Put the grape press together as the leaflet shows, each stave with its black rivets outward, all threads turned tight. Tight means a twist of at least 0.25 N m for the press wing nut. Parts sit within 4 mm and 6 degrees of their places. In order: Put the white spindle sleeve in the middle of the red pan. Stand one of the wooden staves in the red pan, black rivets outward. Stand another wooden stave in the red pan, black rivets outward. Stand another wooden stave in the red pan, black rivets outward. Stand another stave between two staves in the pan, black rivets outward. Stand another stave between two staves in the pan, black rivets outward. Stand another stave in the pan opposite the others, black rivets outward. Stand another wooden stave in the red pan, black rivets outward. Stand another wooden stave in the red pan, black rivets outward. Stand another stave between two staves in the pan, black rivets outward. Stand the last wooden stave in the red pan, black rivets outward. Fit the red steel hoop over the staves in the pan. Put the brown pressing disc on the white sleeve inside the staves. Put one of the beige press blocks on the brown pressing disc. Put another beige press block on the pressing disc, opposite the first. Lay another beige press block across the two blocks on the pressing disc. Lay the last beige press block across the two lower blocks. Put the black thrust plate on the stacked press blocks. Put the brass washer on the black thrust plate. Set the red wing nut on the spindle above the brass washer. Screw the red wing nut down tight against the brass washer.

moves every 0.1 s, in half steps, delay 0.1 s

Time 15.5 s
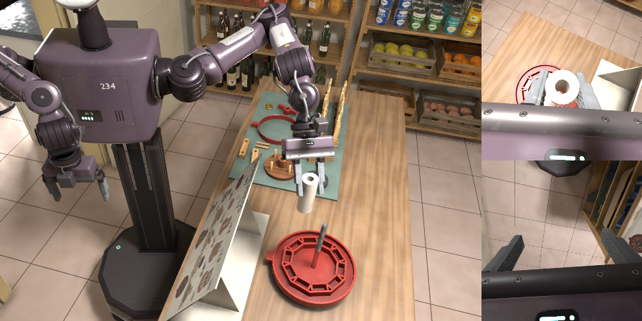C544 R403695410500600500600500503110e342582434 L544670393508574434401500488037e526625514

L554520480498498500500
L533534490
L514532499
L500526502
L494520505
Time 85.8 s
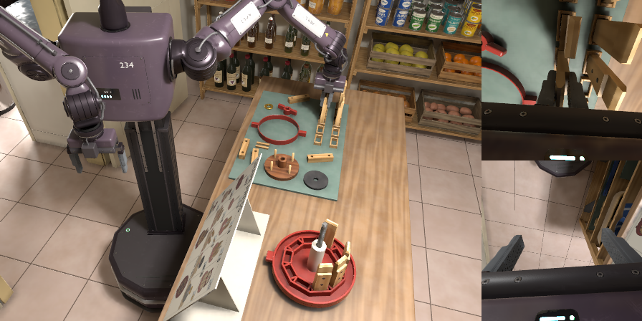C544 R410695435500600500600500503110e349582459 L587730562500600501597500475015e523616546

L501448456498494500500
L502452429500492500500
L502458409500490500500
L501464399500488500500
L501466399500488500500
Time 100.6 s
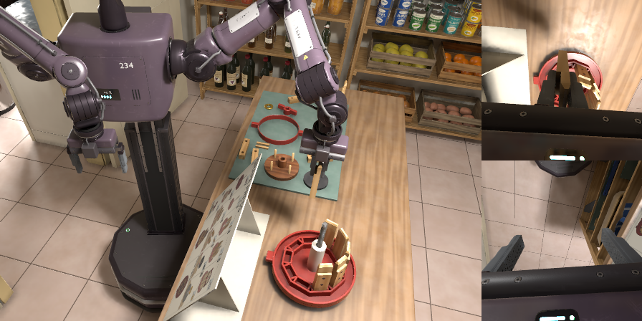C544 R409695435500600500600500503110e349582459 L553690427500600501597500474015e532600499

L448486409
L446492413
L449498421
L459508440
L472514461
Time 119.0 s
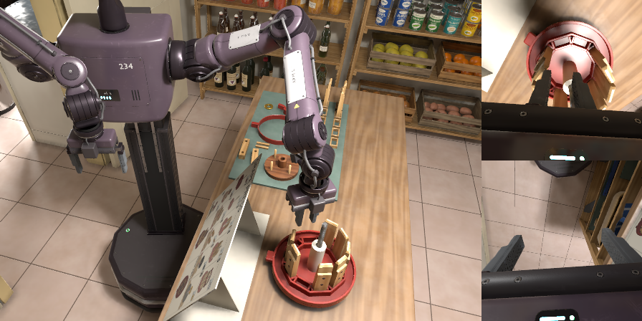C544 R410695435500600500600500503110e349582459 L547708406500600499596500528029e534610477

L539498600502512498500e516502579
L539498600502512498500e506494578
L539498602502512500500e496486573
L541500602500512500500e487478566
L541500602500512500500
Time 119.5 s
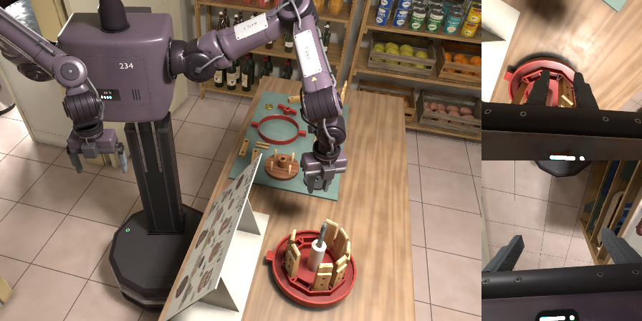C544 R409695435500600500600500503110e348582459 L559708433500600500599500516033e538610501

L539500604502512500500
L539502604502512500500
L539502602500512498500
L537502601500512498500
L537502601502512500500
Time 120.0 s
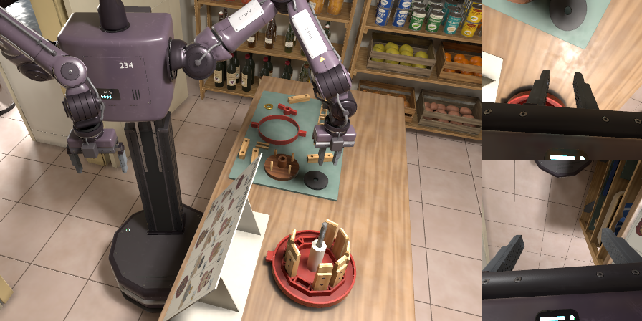C544 R409695435500600500600500503110e349582459 L570709462500600499600500504033e531603517

L537502603502512500500
L537502603500512500500
L535502603500514500500
L533504603500512498500e487492509
L533504603500512498500
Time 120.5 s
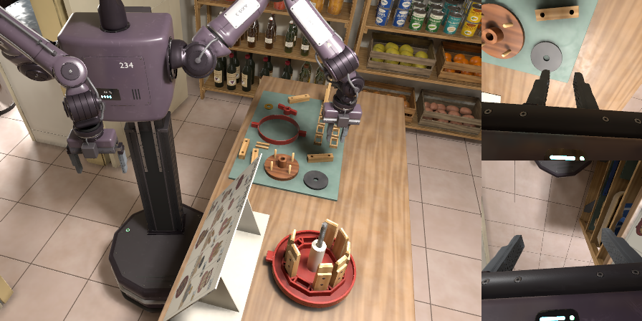C544 R409695435500600500600500503110e349582459 L581710490500600500600500492033e525599525

L533502603500512500500
L531502603500512500500
L529506603500512500500
L529506603500512498500
L529504603502512498500
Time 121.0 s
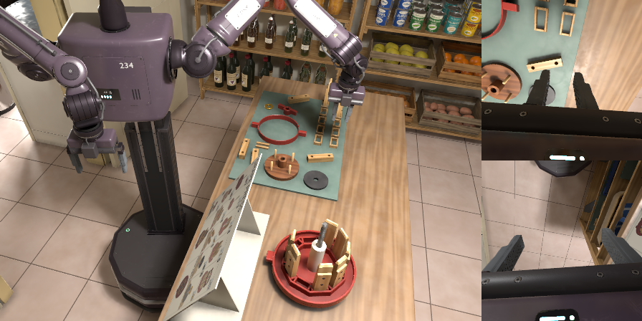C544 R409695435500600500600500503110e349582459 L590712518500600500598500480033e524599528

L525504606502512500500
L523504606500512500500
L521504604500512498500
L515506601500512498500
L509504587502510500500
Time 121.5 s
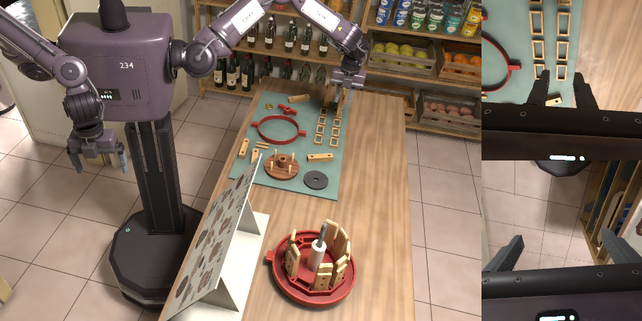C544 R409695435500600500600500503110e349582459 L598714547500600500595500468033e527606531

L503502568502508500500
L499502544
L498500520500502498500
hold
hold
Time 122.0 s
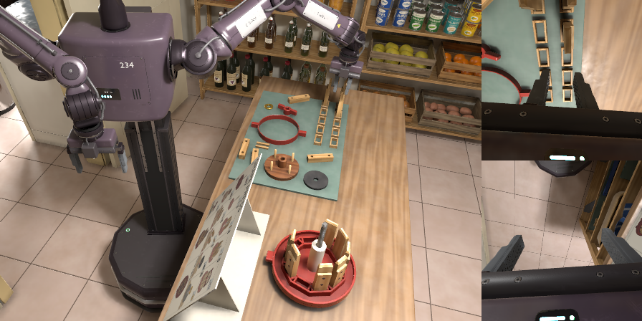C544 R409695435500600500600500503110e349582459 L600715563500600500593500462033e529611535

hold
B498501505
B492503519
B486505534
B484506541
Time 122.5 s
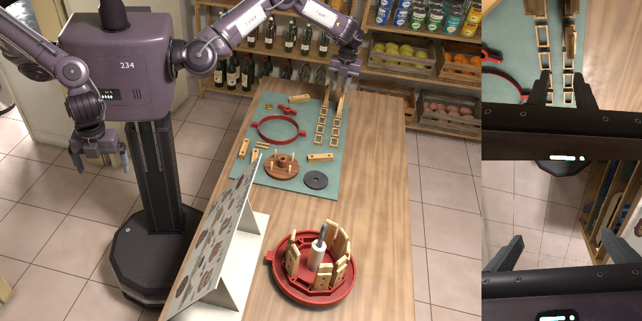C544 R412696435500600501600500506110e350582458 L599714568501600501593500464033e529611539

B486505534
B492502518
hold
hold
hold
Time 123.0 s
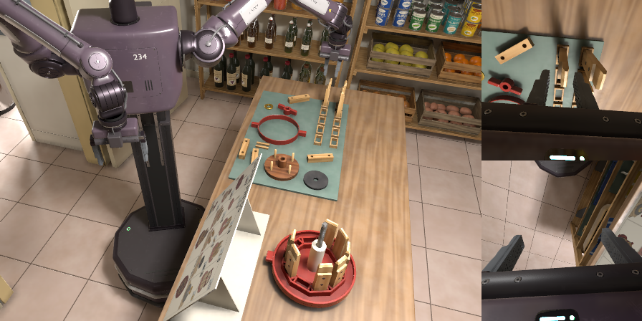C544 R422695443499600499599501516110e358582458 L595715594500600499596499474033e527611556

hold
hold
hold
hold
hold
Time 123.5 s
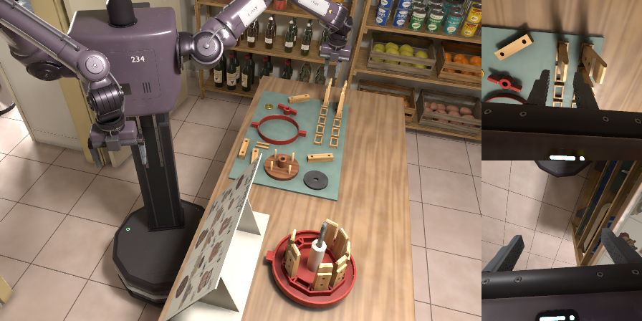C544 R421695442500600500599500515110e358582458 L595715592500600500596500474033e528612555

hold
L498516498
L502534498
L502544498
L500544502
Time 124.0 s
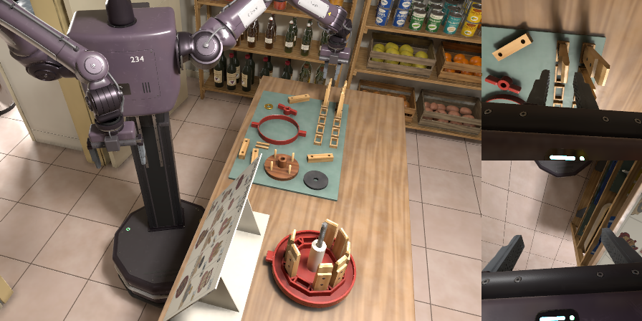C544 R421695441500600500599500515110e358582458 L595718591501600500596500474033e529614556

L498542500
L496538500
L496532500
L498522502
L498510502
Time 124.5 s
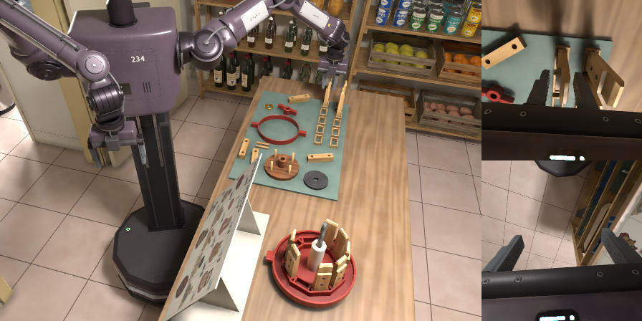C544 R421695442500600500599500515110e358582458 L595730591500600500596500474033e531621557

hold
hold
L496498500500498500467
hold
hold
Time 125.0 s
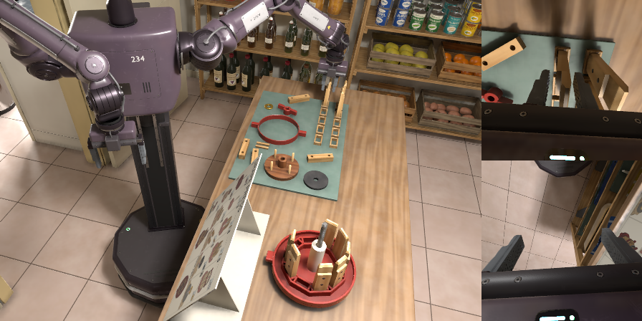C544 R421695442500600500599500515110e358582458 L595732591500600500597500474033e532622557

hold
hold
L498498502
hold
hold
hold
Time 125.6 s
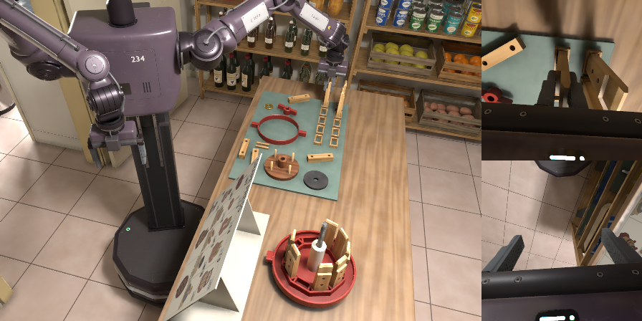C544 R421695442500600500599500515110e358582458 L595732591500600500597500474015e532622557

L498476500
L498454496500502500500
L496448480500506500500
L493452456498510500500
L491454431498516500500
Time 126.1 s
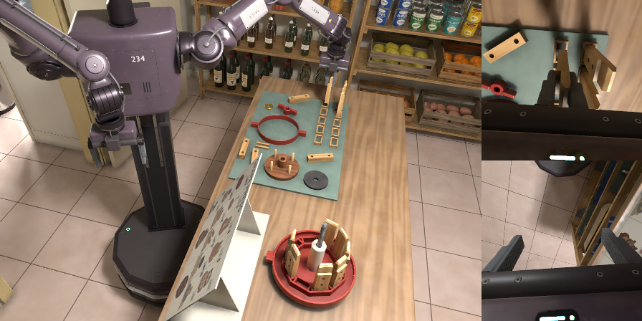C544 R421695442500600500599500515110e358582458 L595723588500600500596500471015e530616556

L489460413500518500500
L488466403500520500500
L487468399498520500500
L485470399498520500500
L483472401500520500500
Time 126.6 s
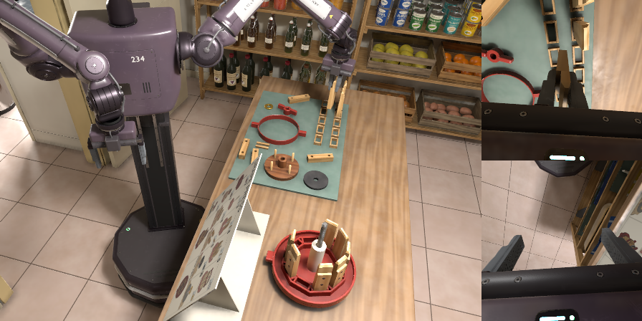C544 R421695441500600500599500515110e358582458 L592713562501600500589499454015e525601548

L481474401500520502500
L481474399498520502500
L481474397498520500500
L479474400500520500500
L479476400500520500500
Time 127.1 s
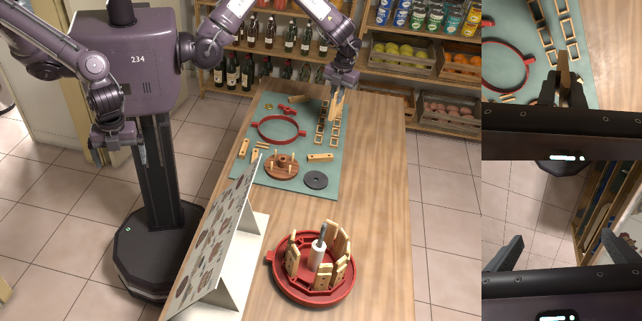C544 R421695441500600500599500515110e358582458 L588706533500600500578500438015e521592540

L479476402498520500500
L477478400498520500500
L475478400500520500500e508504495
L475478400500520500500e519520512
L475478402498520500500e527528511
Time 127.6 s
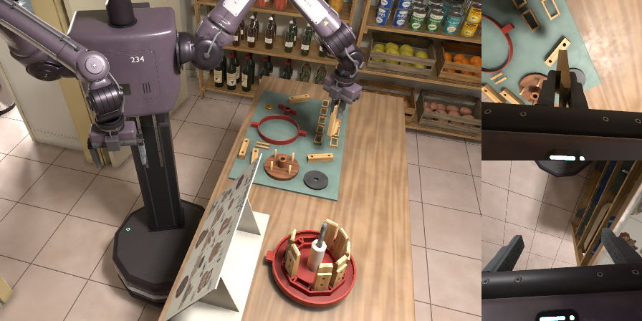C544 R421695441500600500599500515110e358582458 L582700505501600501565500424015e520589534

L473480402500520500500e536534502
L473480400500520500500e538530484
L473480398500520500500
L471480399500520500500
L469482401498520500500
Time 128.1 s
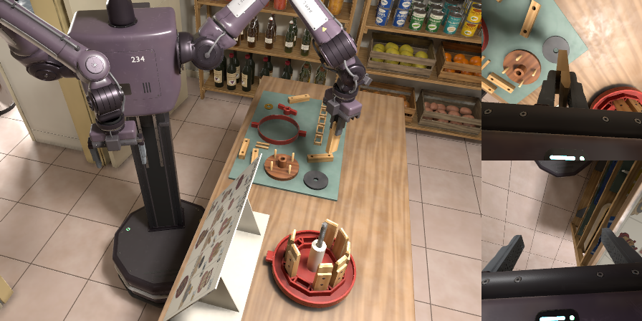C544 R421695442500600500599500515110e358582458 L576695476501600501549500413015e528595532

L469482403498520500500
L467482403498520500500
L467482401500520500500
L467484401500520500500
L465486401498520500500e502508423
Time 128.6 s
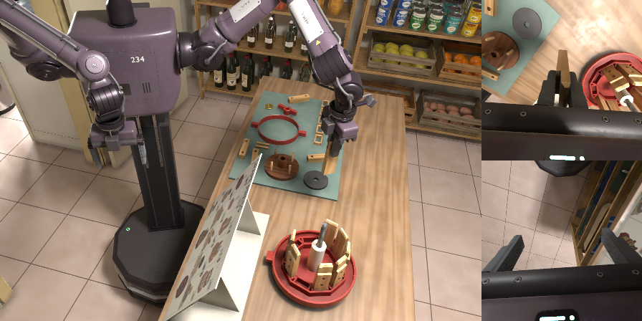C544 R421695442500600500599500515110e358582458 L567690448500600501531501405015e531595514

L463486401498520500500e502516423
L463488403498520500500e497518420
L464492407498520500500e495522420
L465498415498518500500e494526422
L469508435500514500500e493526436
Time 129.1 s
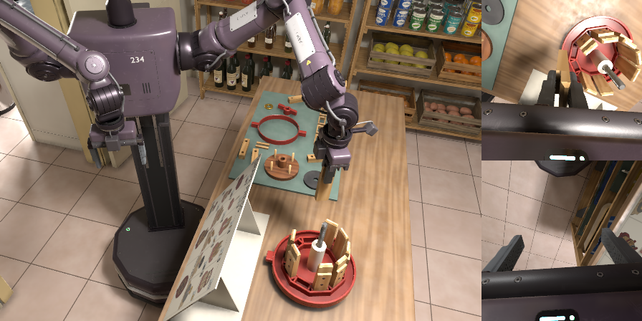C544 R421695441500600500599500515110e358582458 L558688421500600500512500401015e530599493

L477516456500512500500e495524454
L488510479
hold
hold
hold
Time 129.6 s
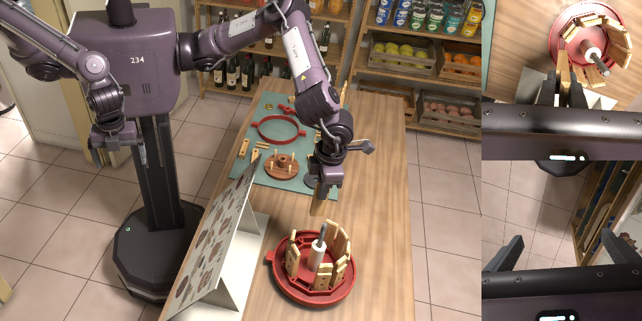C544 R421695441500600500599500515110e358582458 L555691412500600500505500400015e529603483

hold
hold
L496520500
L496546500
L498566502
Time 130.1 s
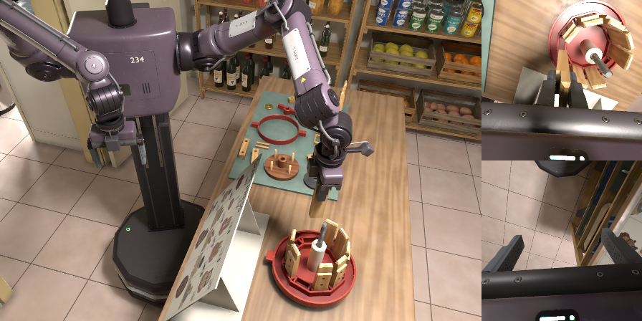C544 R421695441500600500599500515110e358582458 L554694412500600500505500400015e530604483

L498574504
L498576504
L496570502
L496558502
L496542502
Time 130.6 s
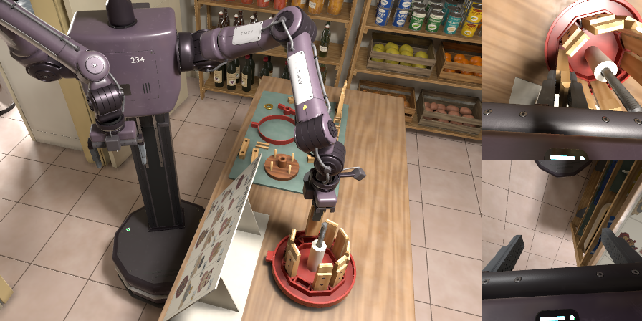C544 R421695441500600500599500515110e358582458 L554715412500600501505501400015e534612480

L498528502
L498520502
L498514502
L498512502
L498516502
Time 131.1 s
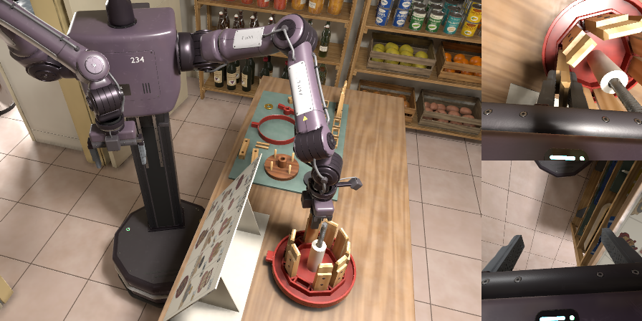C544 R421695441500600500599500515110e358582458 L555723412500600500505500400015e535617478

L496520502
L496518502
L498512502
hold
L498502502
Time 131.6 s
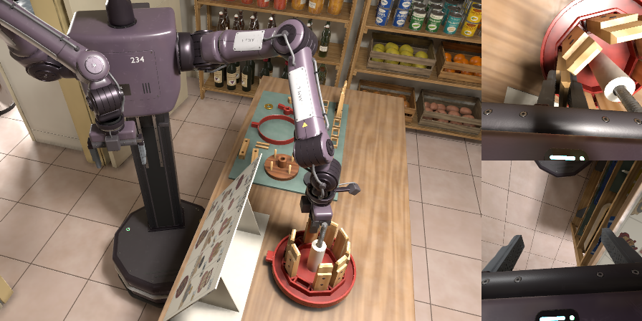C544 R421695442500600500599500515110e358582458 L554727412500600500505500400015e535619477

hold
hold
L498502502498500500514
hold
hold
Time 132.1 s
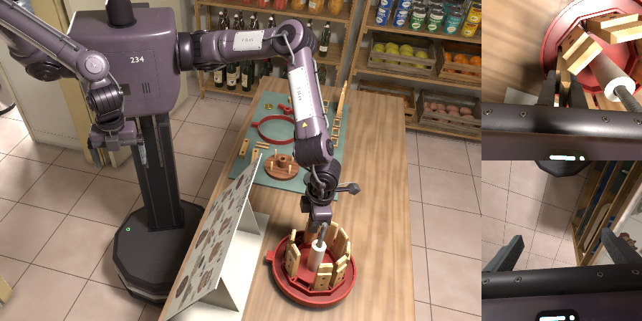C544 R421695442500600500599500515110e358582458 L554727412500600500506500400015e535619477

hold
hold
hold
L496484504
L496464504
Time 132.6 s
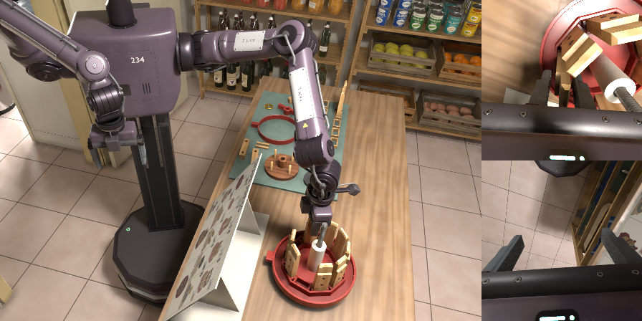C544 R421695441500600500599500515110e358582458 L555727412500600500505500400029e536619477

L498448502
L498442502
L499444506
L501446514502496500500
L508452537502490500500
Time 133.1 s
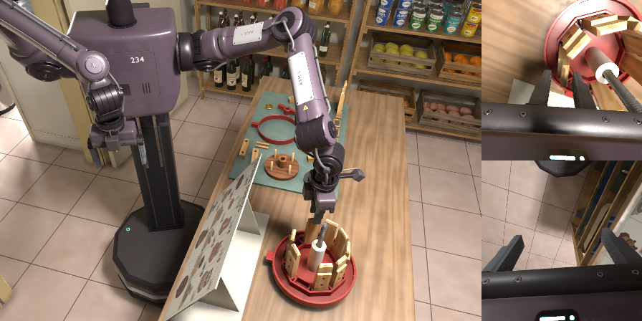C544 R421695441500600500599500515110e358582458 L555713413500600500506500400029e535613481

L519464566500486500500
L528476592500482500500
L531482603500480500500
L529486605500480500504
L529490603502480498500
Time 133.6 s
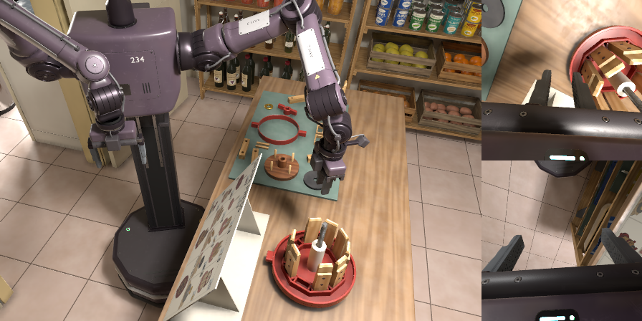C544 R421695442500600500599500515110e358582458 L562706434500600499521499402029e541611500

L529494603502478498500e505506584
L529494605502478500500e494494579
L529494605502480500500e486488576
L529496605500480500500e477482569
L532496607500478500500
